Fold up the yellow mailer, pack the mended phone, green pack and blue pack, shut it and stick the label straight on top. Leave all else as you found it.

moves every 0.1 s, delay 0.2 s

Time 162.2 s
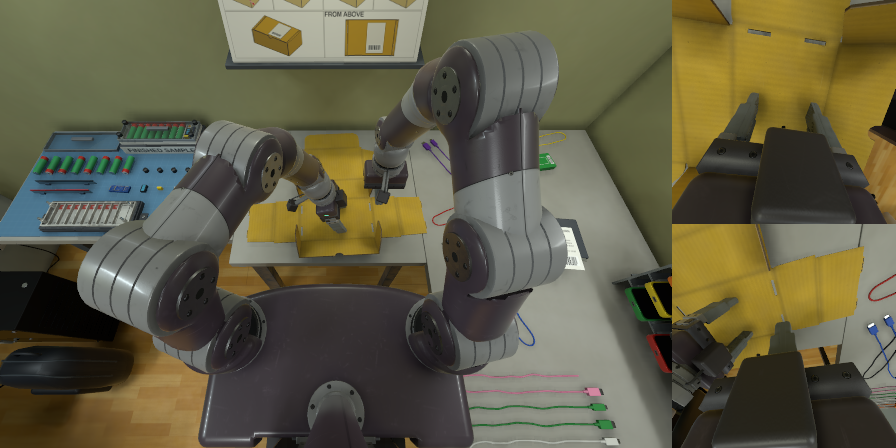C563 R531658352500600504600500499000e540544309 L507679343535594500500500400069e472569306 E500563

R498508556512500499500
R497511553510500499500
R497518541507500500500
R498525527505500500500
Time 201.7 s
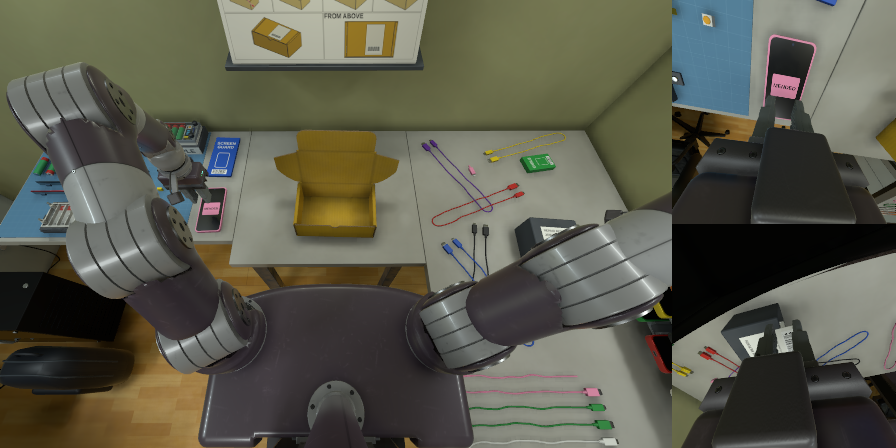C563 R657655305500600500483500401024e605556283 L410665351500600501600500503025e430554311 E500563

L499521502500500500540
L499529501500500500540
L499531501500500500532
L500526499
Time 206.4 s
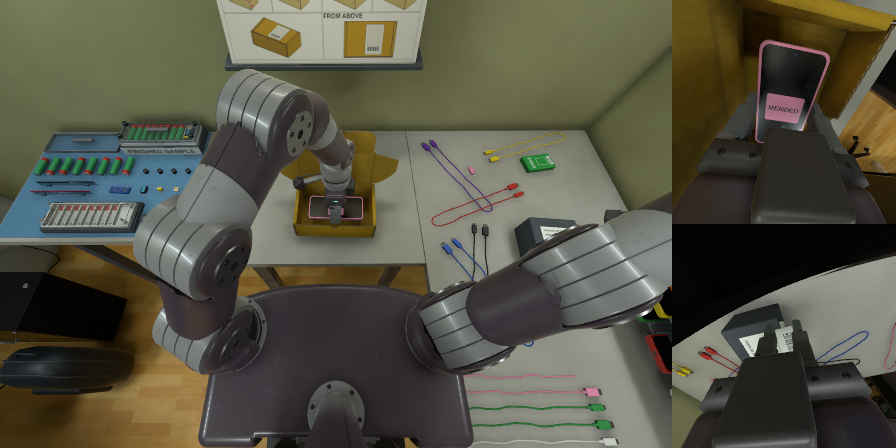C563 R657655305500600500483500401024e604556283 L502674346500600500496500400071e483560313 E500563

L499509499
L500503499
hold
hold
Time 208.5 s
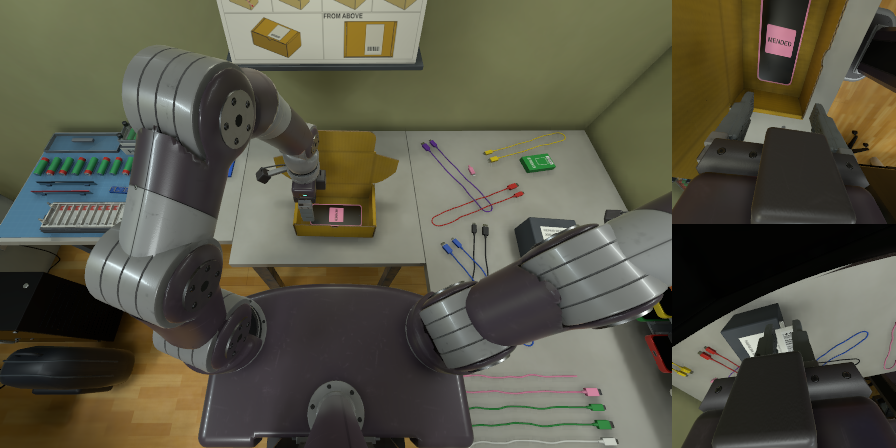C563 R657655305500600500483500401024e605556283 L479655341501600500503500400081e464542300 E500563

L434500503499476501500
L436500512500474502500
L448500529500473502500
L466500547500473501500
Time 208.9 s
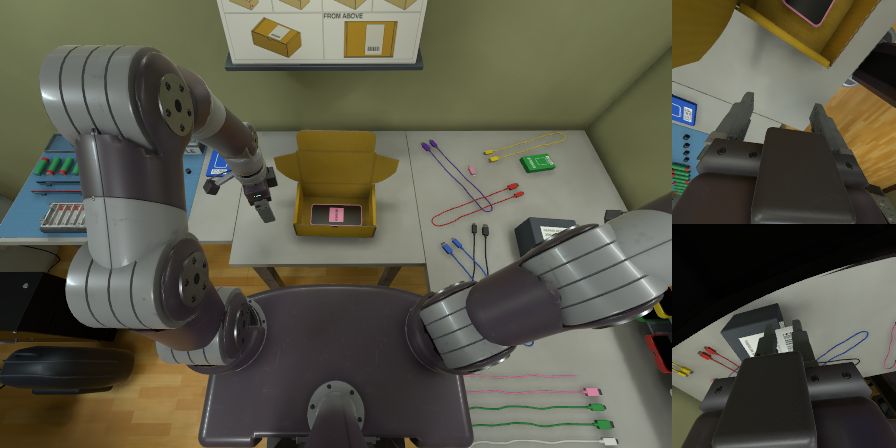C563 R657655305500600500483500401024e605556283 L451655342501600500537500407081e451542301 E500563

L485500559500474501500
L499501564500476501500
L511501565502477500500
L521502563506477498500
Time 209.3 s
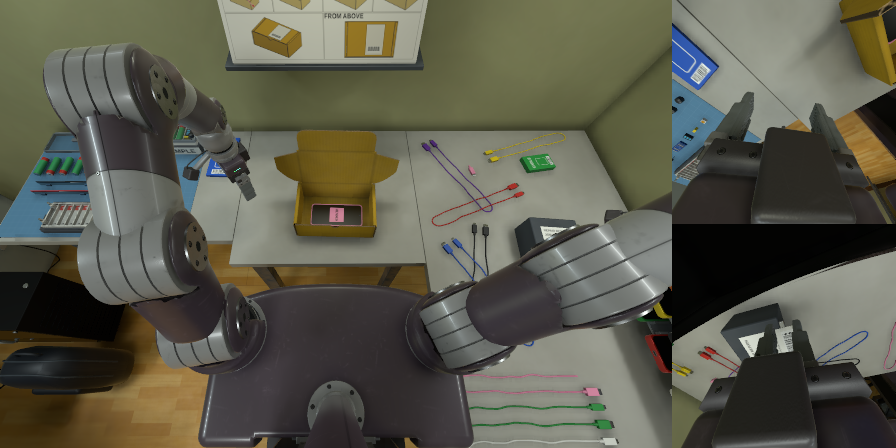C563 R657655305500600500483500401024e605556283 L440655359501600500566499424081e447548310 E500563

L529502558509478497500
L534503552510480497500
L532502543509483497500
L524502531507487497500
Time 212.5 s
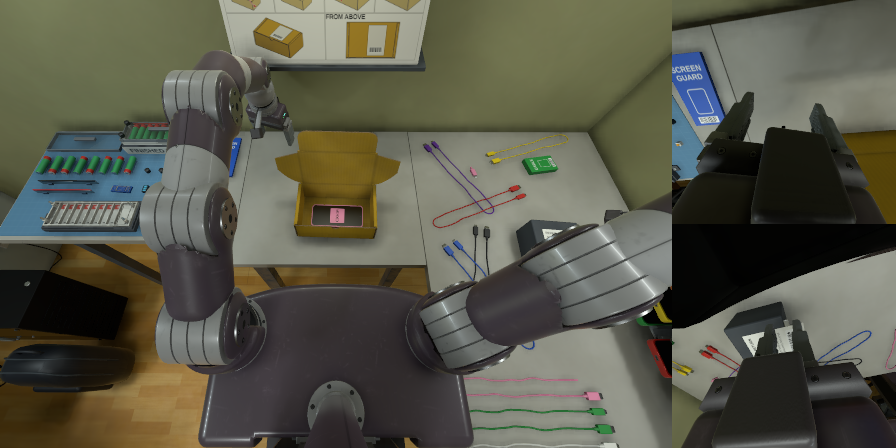C563 R657655304500600499483499401024e605556283 L459657399503599515595502468081e456568329 E500563

hold
hold
hold
hold
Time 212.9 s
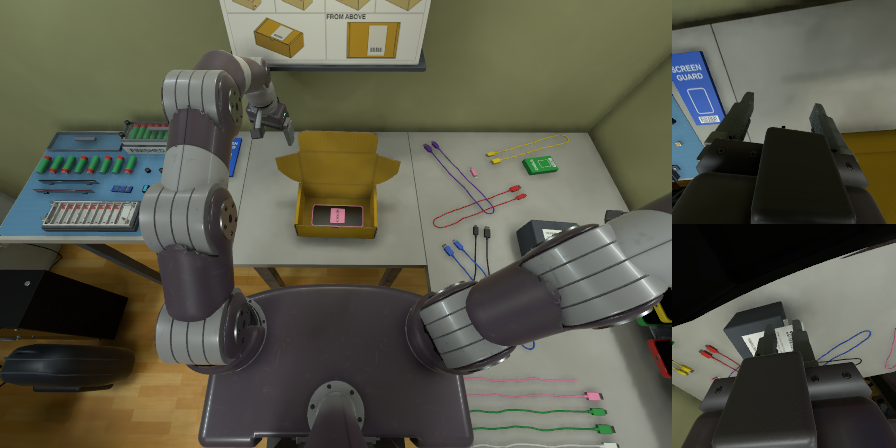C563 R657655304500600500483500401024e605556283 L459656399503599515595502468081e456567329 E500563

hold
hold
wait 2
R499492499 L489499492500500500512
R499486499501500499500 L477499486
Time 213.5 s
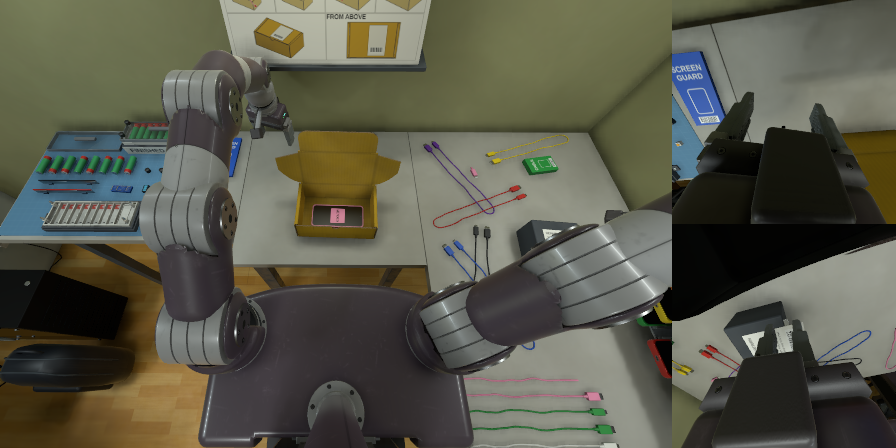C563 R657655304500600500483500401024e605556283 L459657399503599515595502468081e456567329 E500563

R498481498501500498500 L462498485501498500500
R498480498501500498500 L450499489502495500500
R499481499 L439499501503490499500
R499485500500500499500 L432500513504486499500
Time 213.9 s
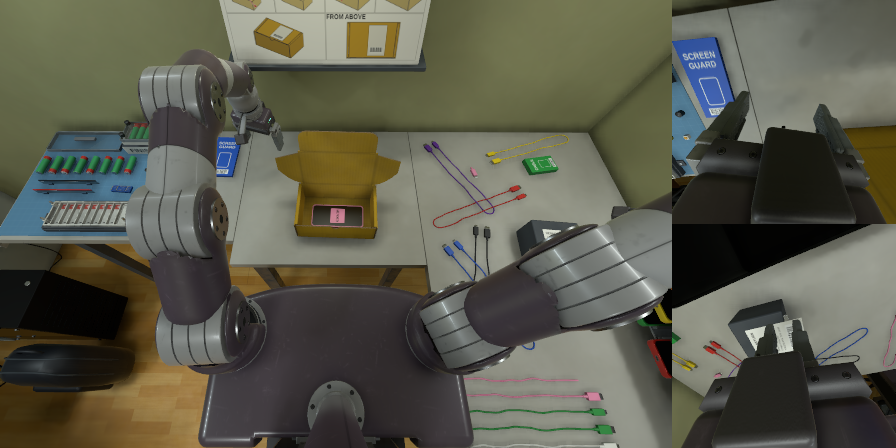C563 R657649304502600501483501401024e603553282 L447656395503599516595502470093e451564327 E500563

R499492500500500499500 L433503519504485500500
L439508518504486500500
L459514511502490500500
L480518505499496500500
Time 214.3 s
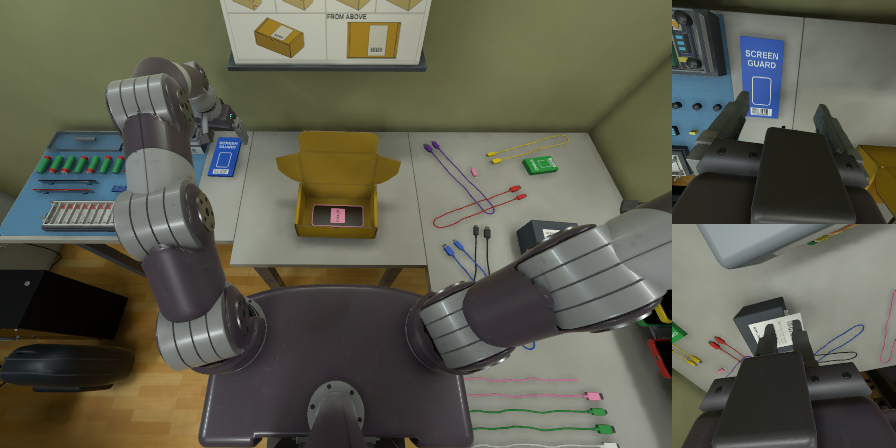C563 R657644304503600501483501401024e600550281 L420657400501598521599502489093e438569328 E500563

R500499499 L494512501
L499504500
hold
hold
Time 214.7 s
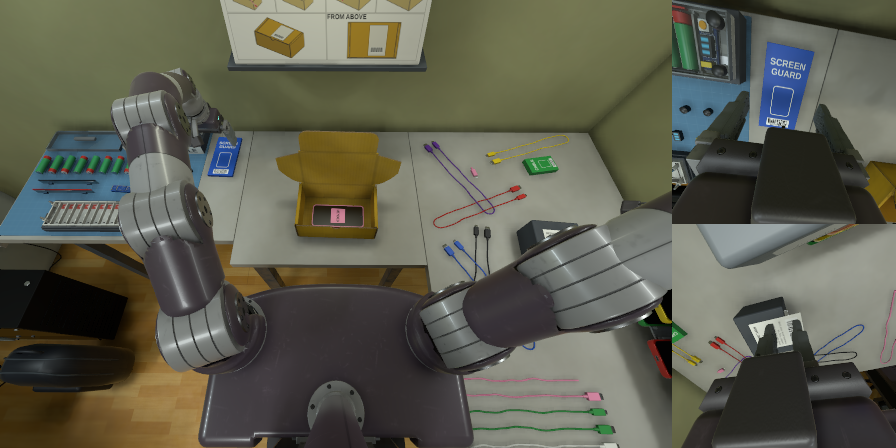C563 R657644304503600501483501401024e600550281 L412663402500598521600501495093e432578331 E500563

hold
hold
L499499500
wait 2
L500499499
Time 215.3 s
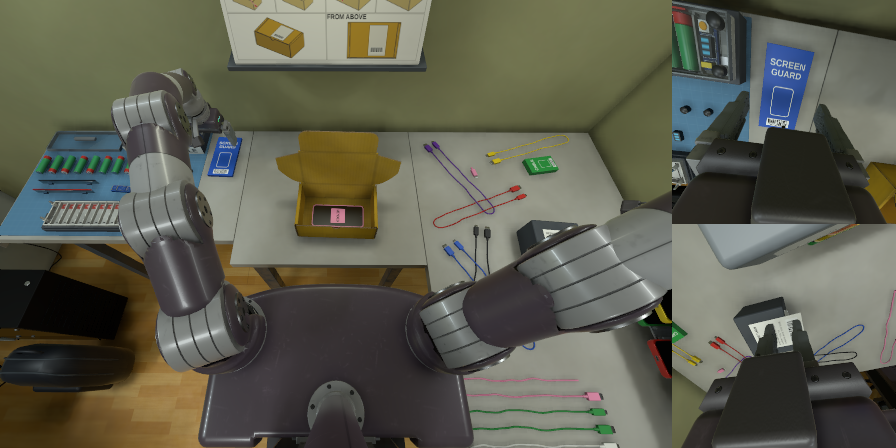C563 R657644304503600501483501401024e600550281 L412663403500598521600502495093e432578331 E500563

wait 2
L499510499
L498521499
L498531499498500499500
L499534499497500499500
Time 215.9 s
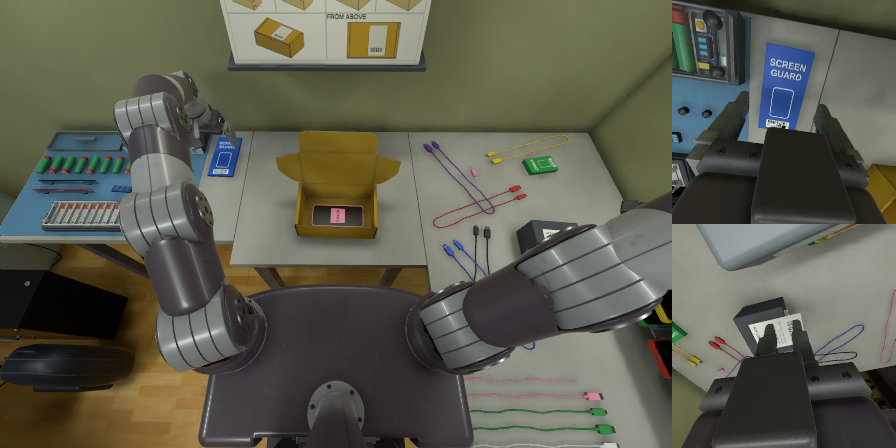C563 R657644304503600501483501401024e600550281 L412668403500598521600502495093e431581332 E500563

L499528499498500499500
L500519499
L500510499
L500506499
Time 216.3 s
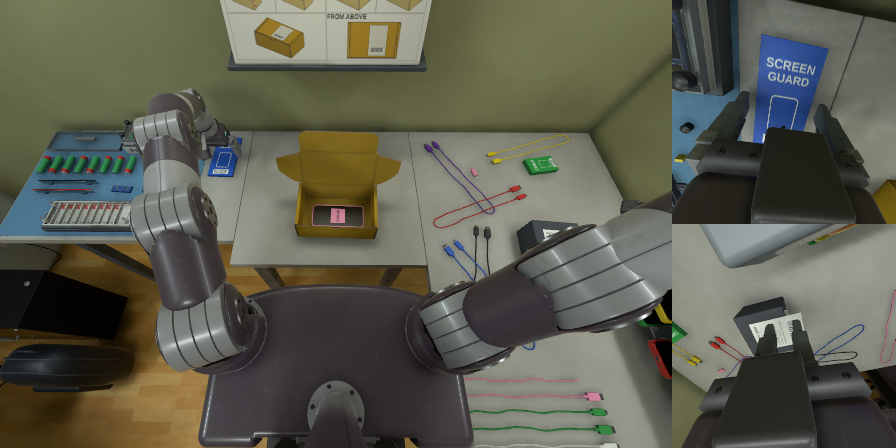C563 R657644304503600501483501401024e600550281 L412680403501598517600500495093e430591334 E500563

hold
hold
hold
L499500499500500500483
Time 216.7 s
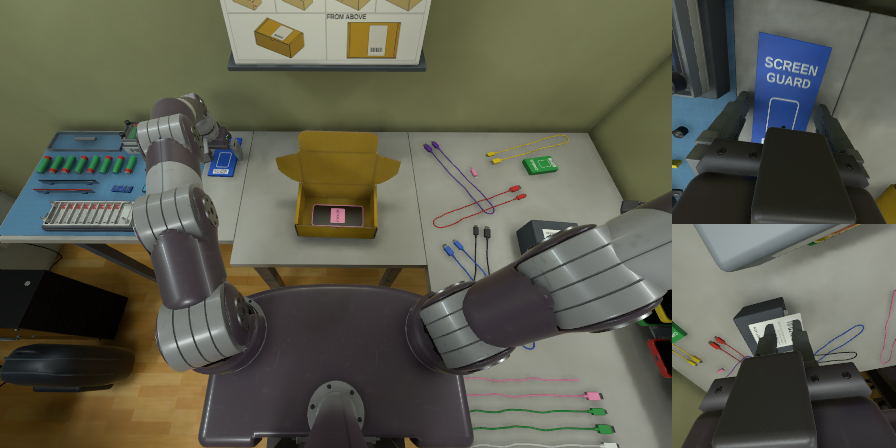C563 R657644305503600501483501401024e600550281 L412681403501598518600500495093e430592335 E500563

L499498499
hold
hold
hold
L500497499
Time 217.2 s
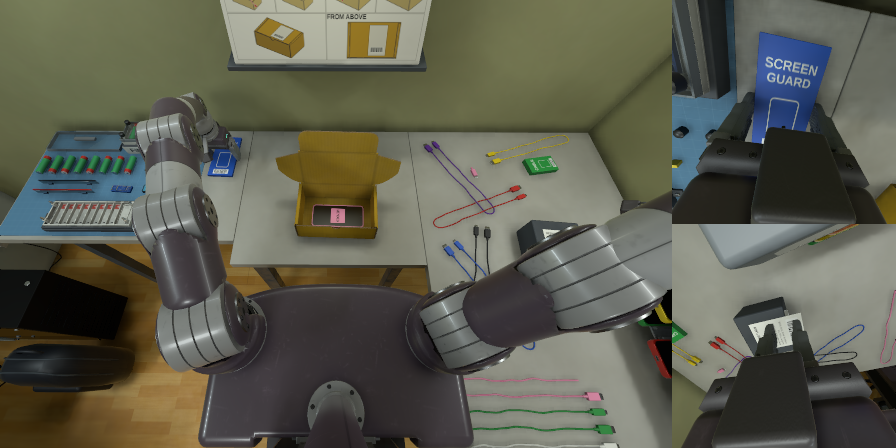C563 R657644304503600501483501401024e600550281 L412681403501598517600500495079e430592334 E500563

L500489499
L500479499
L499465499502500501500
L500456497504500501500
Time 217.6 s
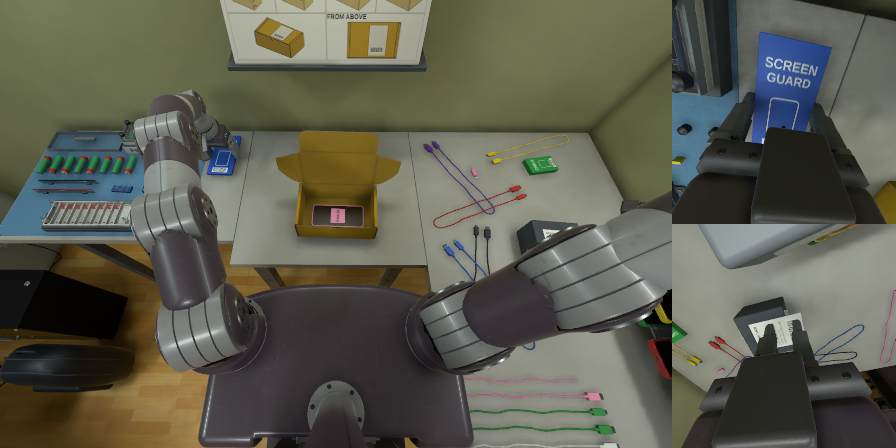C563 R657644304503600501483501401024e600550281 L412678403501598518600500495078e430590334 E500563

L503458488504501501500
L506465478503505501500
L510477468501518501500
L513487461499530501500
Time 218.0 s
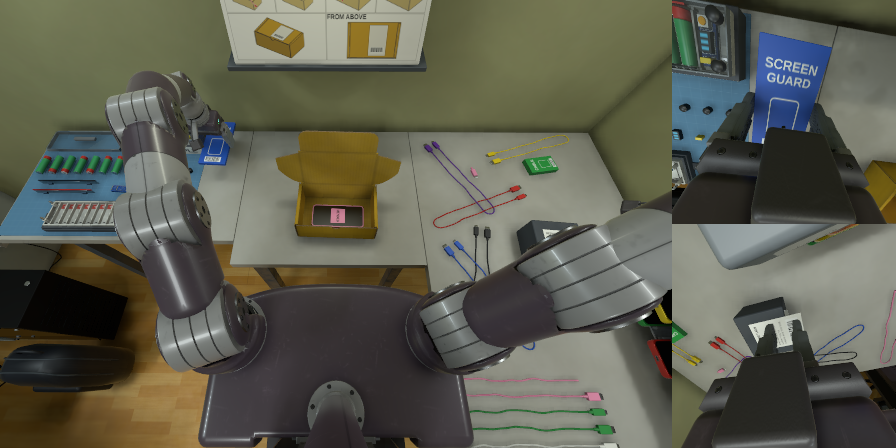C563 R657644304503600501483501401024e600550281 L413660398500597523600502492078e432571327 E500563

L516494451498537501500
L518496442497539501500
L519496437497539500500
L520497435497539500500
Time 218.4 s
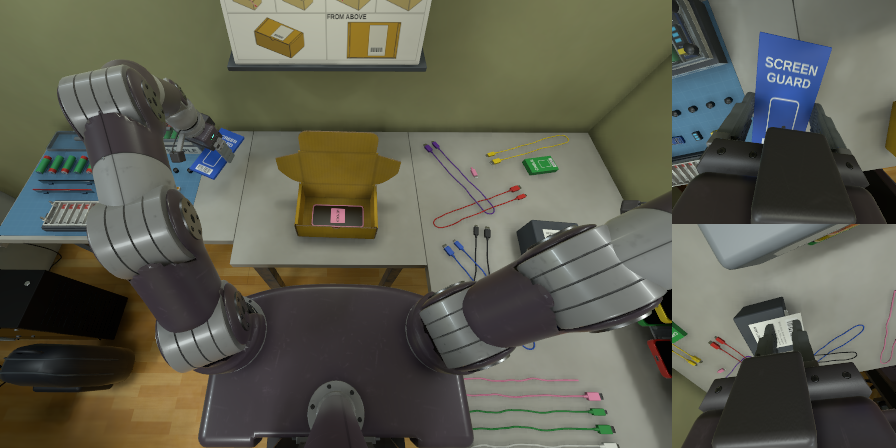C563 R657644304503600501483501401024e600550281 L420656379509598520584504445078e434557316 E500563

L520497436497539501500
L519497436497539501500
L518497438497537500500
L517497442497534500500
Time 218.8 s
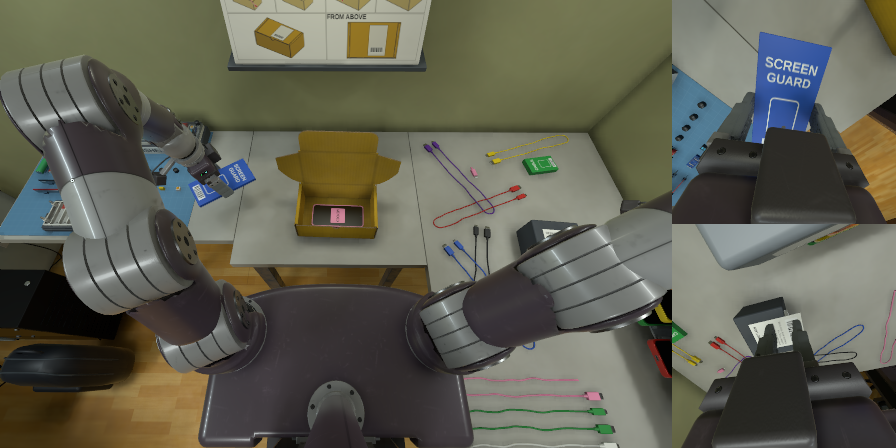C563 R657644305503600501483501401024e600550281 L427655356515598512547503412078e436549306 E500563

L513498456497527500500
L508499470498518500500
L503499484499509500500
L500499495499503500500
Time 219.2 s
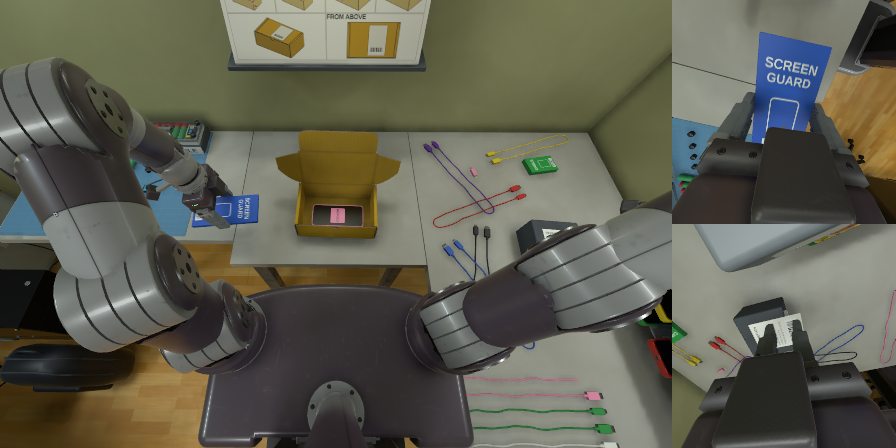C563 R657644305503600501483501401024e600550282 L434654333517598501503501400078e440542294 E500563

L499500499
hold
hold
hold
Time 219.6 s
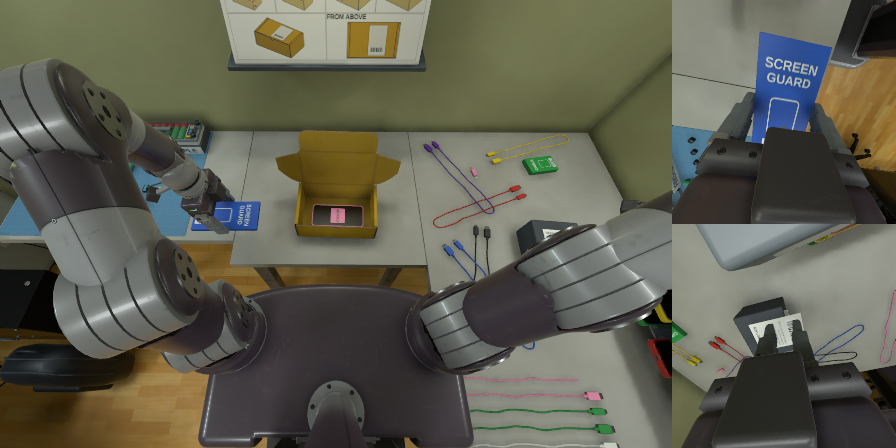C563 R657644305503600501483501401024e600550281 L434654332517599500500500400078e441542293 E500563

B502500504
B509500517
B519500535
B528500551
B534501560
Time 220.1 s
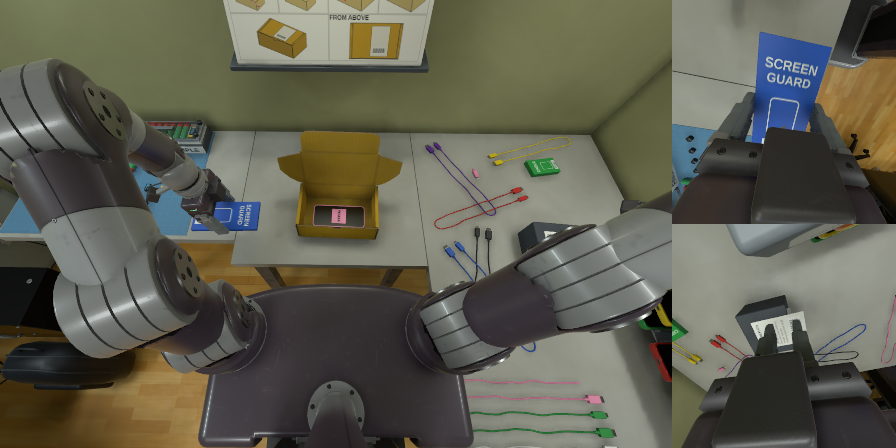C563 R657644305503600501483502401024e600550283 L434653333517599500500500400078e440542295 E500563

B535501564
B533501561
B529500553
B521500538
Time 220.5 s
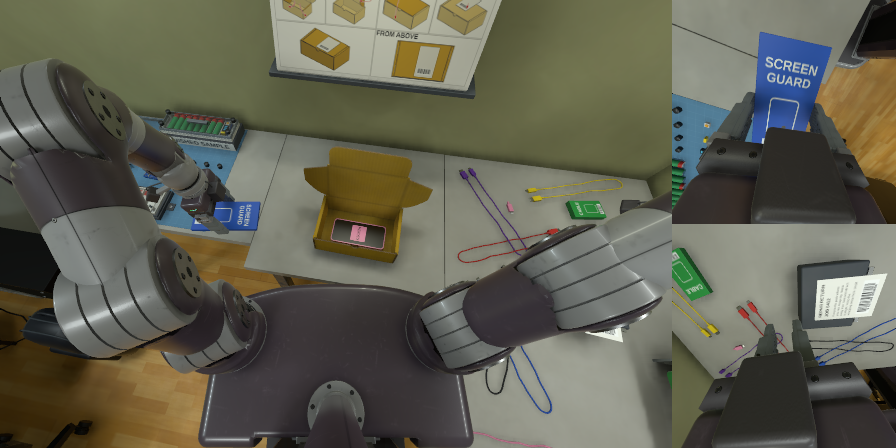C563 R657644304503600501483501401024e600550281 L434654332517599500500500400078e440542293 E500563

B511500521
hold
hold
hold
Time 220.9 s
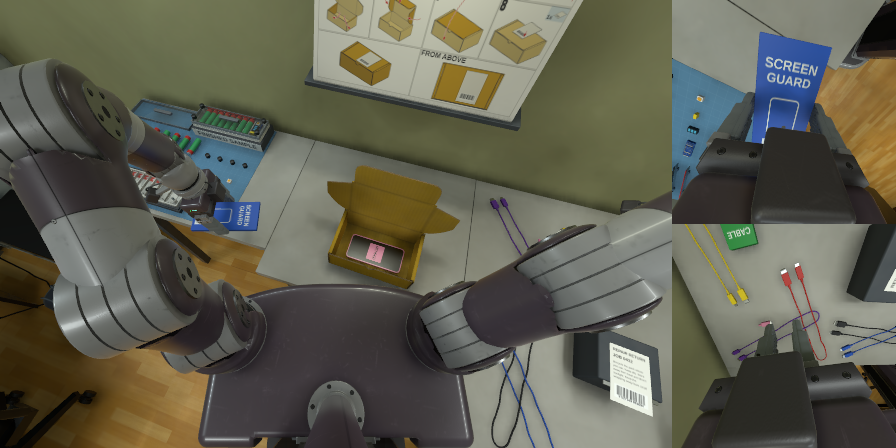C563 R657644304503600500483501401024e600550280 L434654331517598500500500400078e441542292 E500563

hold
hold
hold
hold
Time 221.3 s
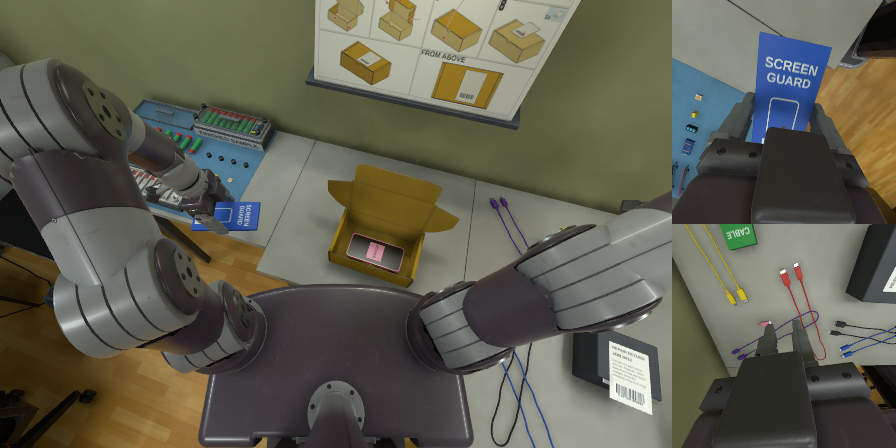C563 R657644305503600501483501401024e600550282 L434654332517598500500500400078e441542294 E500563

R501499499500500500540
R508502500500500498540
R519505503500500496537
R533510505499500493500
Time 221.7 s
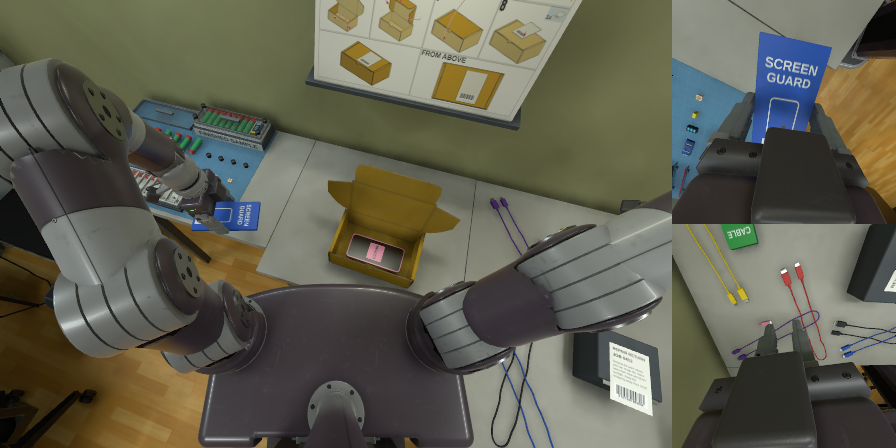C563 R657644305503600501483501401036e601550282 L434654332517598500500500400078e441542294 E500563

R545514506498500491500
R554517508498500489500
R558519509499500488500
R552522508499500488500
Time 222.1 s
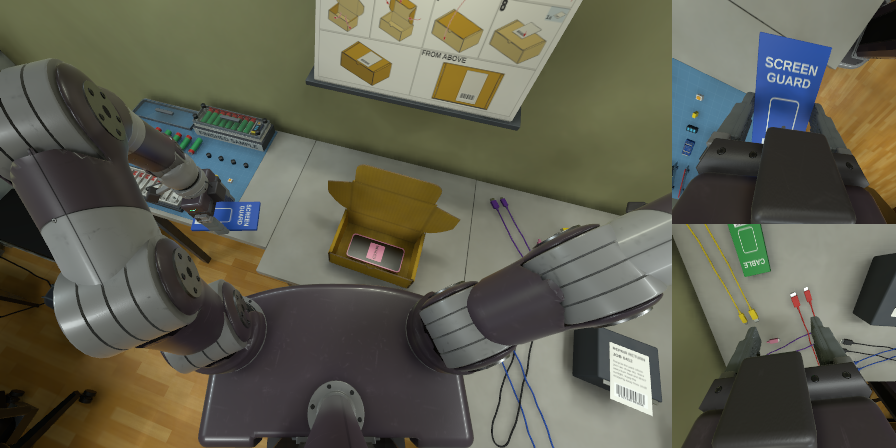C563 R673649307513599499483501401073e610562285 L434654332517598500500500400078e441542294 E500563

R542524506499500489500
R526522503
R511518501
R502509500500500498500
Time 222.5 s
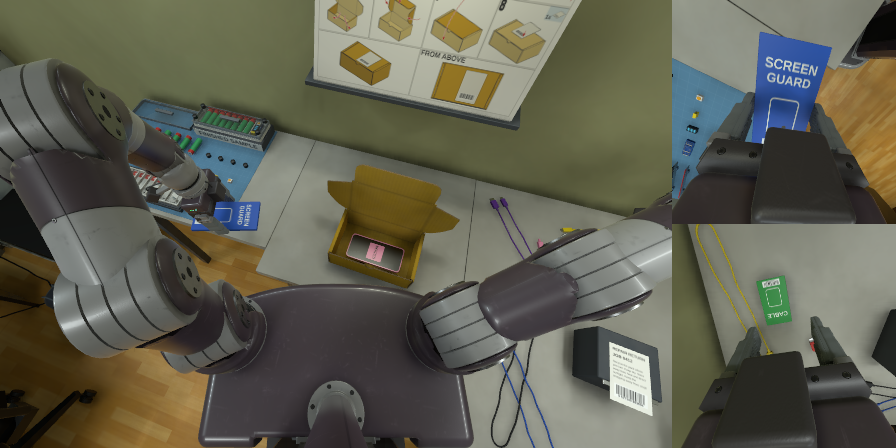C563 R693660310527596497483502401073e618579288 L434654332517598500500500400078e440542293 E500563

hold
R499499499
hold
hold
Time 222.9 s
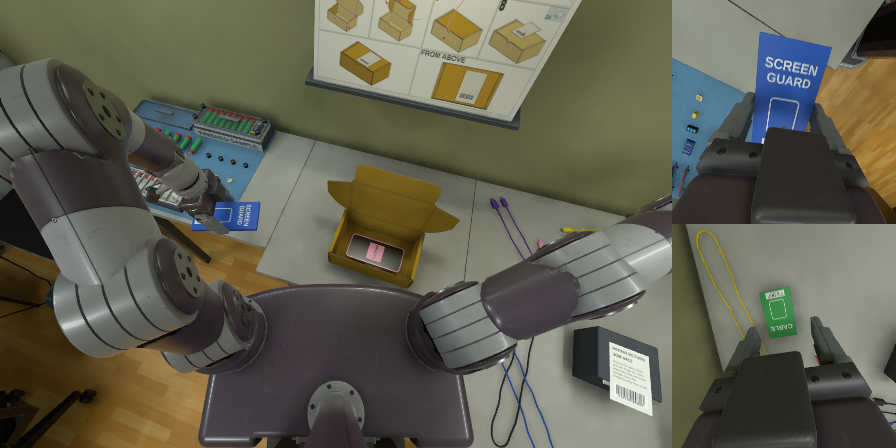C563 R695663311529596497483502401073e619581289 L434654332517598500500500400078e440542294 E500563

hold
R503506503499500497500
R506515506498500495500
R505524505498500496500
R503527503
